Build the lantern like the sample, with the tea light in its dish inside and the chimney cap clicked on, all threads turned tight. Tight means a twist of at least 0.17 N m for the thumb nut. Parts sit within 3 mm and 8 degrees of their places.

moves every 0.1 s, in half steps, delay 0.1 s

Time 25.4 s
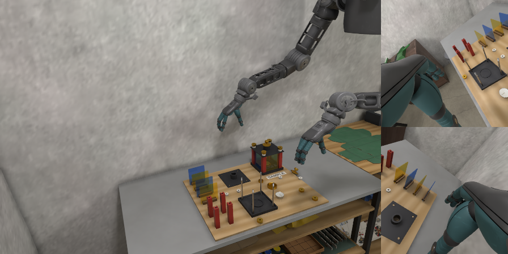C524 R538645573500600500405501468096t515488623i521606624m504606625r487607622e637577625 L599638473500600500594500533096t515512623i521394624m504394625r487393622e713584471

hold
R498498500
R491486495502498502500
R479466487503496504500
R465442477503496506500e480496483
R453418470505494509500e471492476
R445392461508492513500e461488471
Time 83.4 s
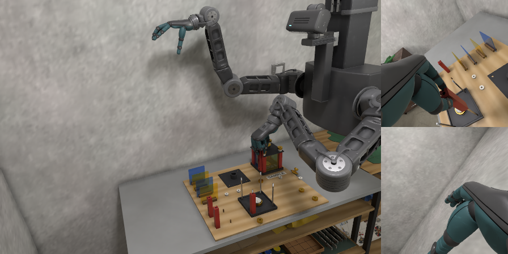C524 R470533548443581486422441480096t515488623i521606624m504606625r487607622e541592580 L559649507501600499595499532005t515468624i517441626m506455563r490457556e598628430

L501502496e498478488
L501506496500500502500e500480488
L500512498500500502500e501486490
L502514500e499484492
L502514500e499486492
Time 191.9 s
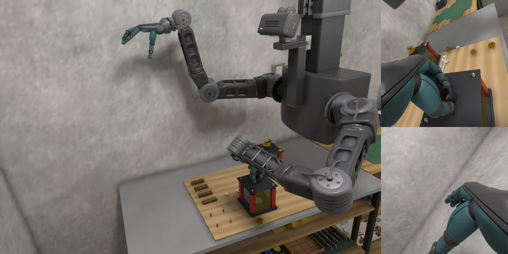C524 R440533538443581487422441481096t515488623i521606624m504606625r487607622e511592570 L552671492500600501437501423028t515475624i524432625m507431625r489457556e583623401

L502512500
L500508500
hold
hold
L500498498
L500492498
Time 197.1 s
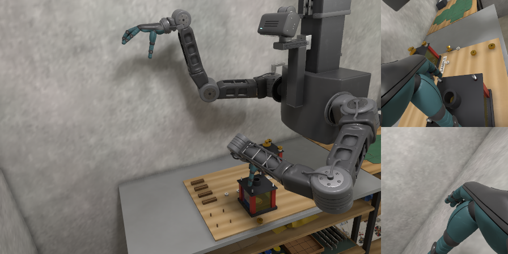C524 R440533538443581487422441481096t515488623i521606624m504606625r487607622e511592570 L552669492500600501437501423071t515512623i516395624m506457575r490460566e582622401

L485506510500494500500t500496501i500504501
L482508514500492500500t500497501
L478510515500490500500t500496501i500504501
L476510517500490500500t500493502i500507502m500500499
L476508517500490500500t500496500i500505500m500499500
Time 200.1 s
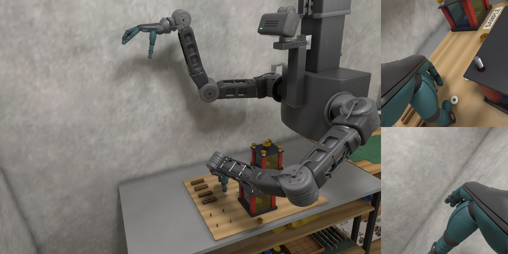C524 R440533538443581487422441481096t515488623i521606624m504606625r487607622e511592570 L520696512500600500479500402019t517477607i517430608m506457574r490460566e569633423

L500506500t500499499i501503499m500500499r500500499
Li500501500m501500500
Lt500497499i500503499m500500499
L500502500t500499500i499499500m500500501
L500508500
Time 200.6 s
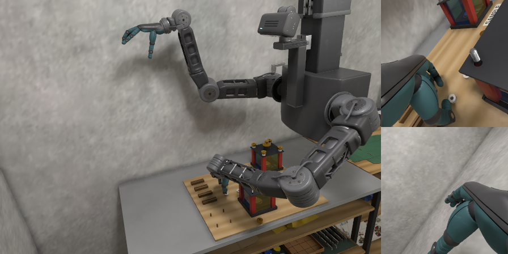C524 R440533538443581487422441481096t515488623i521606624m504606625r487607622e511592570 L520698512500600500480500402017t517476606i517432607m506457574r490460566e570634423

L500518502i500498501
L499532504
L499540504
L499540504
L500534502
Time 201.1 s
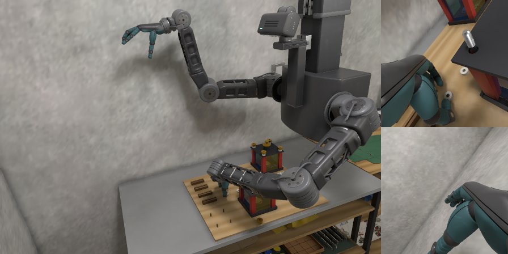C524 R440533538443581487422441481096t515488623i521606624m504606625r487607622e511592570 L520704513500600500480500402017t517475606i517431608m506457575r490460566e570637425

L500522500
L498512500
hold
L500506498i499499501
hold
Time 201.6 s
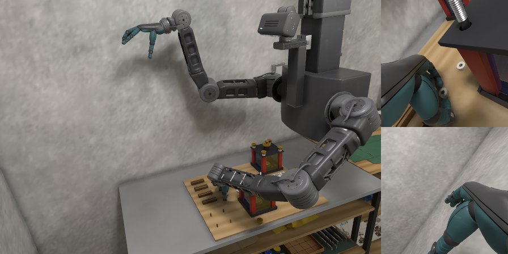C524 R440533538443581487422441481096t515488623i521606624m504606625r487607622e511592570 L520708513500600500480500402016t517475606i517431607m506457575r490460566e571639427

Lt500501501
Li499499502
hold
L500504498t500496501i500503502
Li500504501
hold
Lt500497500i500505501
Li500504501
Lt500498500i500504501
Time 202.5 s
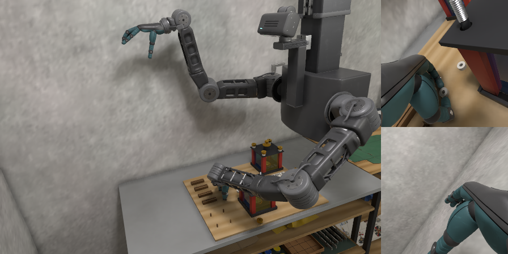C524 R440533538443581487422441481096t515488623i521606624m504606625r487607622e511592570 L520708513500600500480500402010t517471606i518436607m506457575r490460566e571639427

Lt500498500i500505500
Lt500497500
Lt500497500i500505500
Lt500500499i500501500m500500499
Lt501498499i501503499m500500497r500500498
Lr500500497
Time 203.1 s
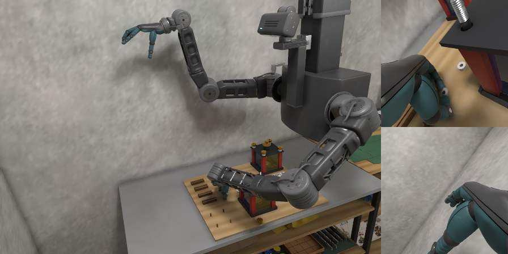C524 R440533538443581487422441481096t515488623i521606624m504606625r487607622e511592570 L520708513500600500480500402006t517469606i518440607m506457574r490460566e571639427

Lt501496499m500500497
Li500504499m500500497r500500497
Lm500500497r500500497
Lm500500497
Lt500498499m500500497r500499498
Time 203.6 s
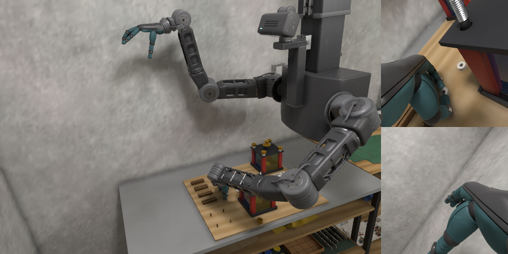C524 R440533538443581487422441481096t515488623i521606624m504606625r487607622e511592570 L520708513500600500480500402004t518468606i518440607m506457569r490459561e571639427

L502504498
L502494498
L502480498m500499498r499499498
L500458500e492476485
L498438500
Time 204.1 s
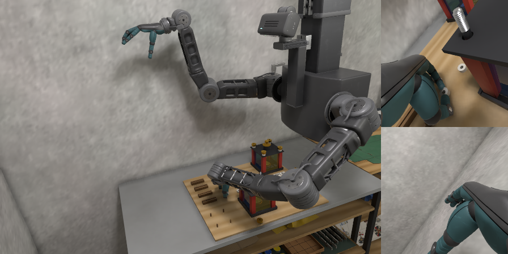C524 R440533538443581487422441481096t515488623i521606624m504606625r487607622e511592570 L520706513500600500480500402005t518468606i518440608m506456566r490458558e571639426

L498418498
L502406498
L509404495
L514410488e500458470
L527422475
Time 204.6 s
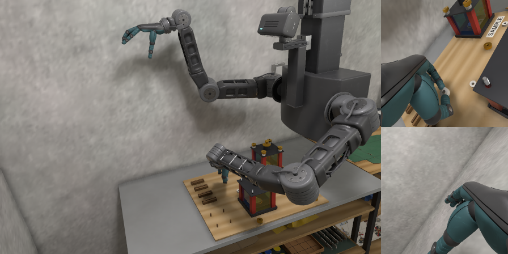C524 R440533538443581487422441481096t515488623i521606624m504606625r487607622e511592570 L521683512500600500480500402005t518468606i518440608m506456565r489458558e569630421

L539434465
L550456458
L552472456
L545492461
L532504472
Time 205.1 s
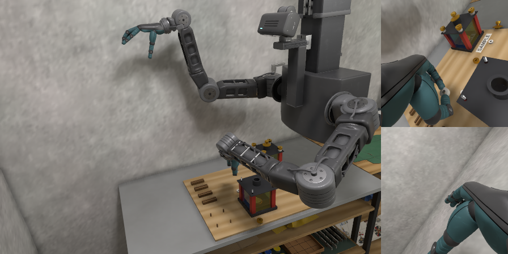C524 R440533538443581487422441481096t515488623i521606624m504606625r487607622e511592570 L532670502500600500480500402005t518468606i518440608m506456565r489458558e575623408

L518514486
L509516495
L502512498
hold
hold
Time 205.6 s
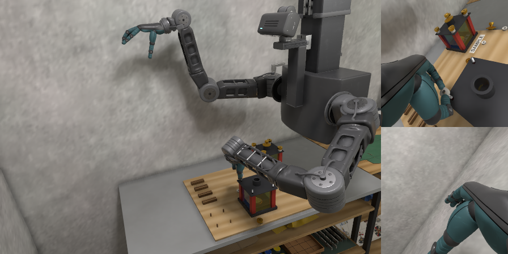C524 R440533538443581487422441481096t515488623i521606624m504606625r487607622e511592570 L536673500500600500480500402005t518468606i518440608m506456565r489458558e580624404

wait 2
L500500502
L500502502
L499506504
L500514502
L500522502
L500528500e502506500
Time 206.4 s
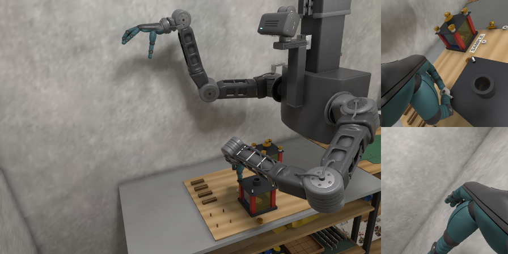C524 R440533538443581487422441481096t515488623i521606624m504606625r487607622e511592570 L536674500500600500480500402005t518468606i518440608m506456565r489458558e579625405

L500528500e500504502
L500520500
L500512500t499499499i501503498
L498506500t500499500i500501500
Lt500501500i500499500
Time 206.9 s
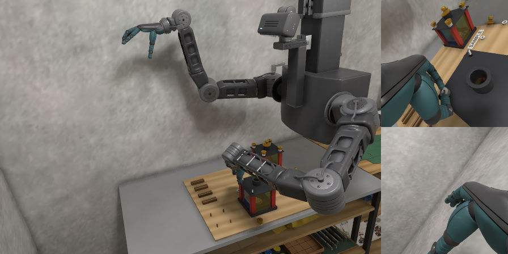C524 R440533538443581487422441481096t515488623i521606624m504606625r487607622e511592570 L536680500500600500480500402005t518468606i518440608m506456565r489458558e580626405

L500502500t500504501i499497500
Lt500506501i499495500
Lt499512500i498486500m500501504r500501504
Lt498512500i498486500m500500506r500501505
Lt498512500i498487500m500500506r501502506
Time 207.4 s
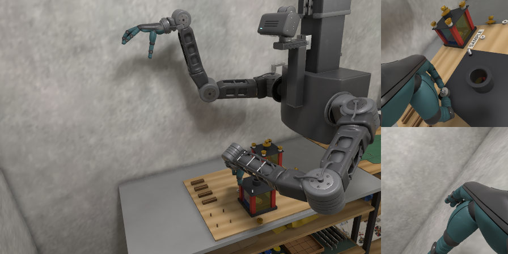C524 R440533538443581487422441481096t515488623i521606624m504606625r487607622e511592570 L536680500500600500480500402013t518473606i517434607m506456566r489458558e580626405

Lt499507500i500497500m500500505r501501505
Li500503500
Lm500500502r500500502
Lt501501499m500500501
Lt501500499i500501500m500500501
